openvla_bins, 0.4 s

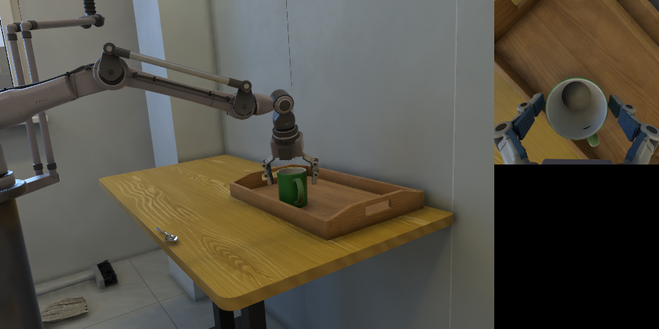R 122 49 1069, 17 84 52, 96 -3 -27, 106. Camera 1078, -9 -97 -21

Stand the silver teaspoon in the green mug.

124 108 123 128 126 129 255
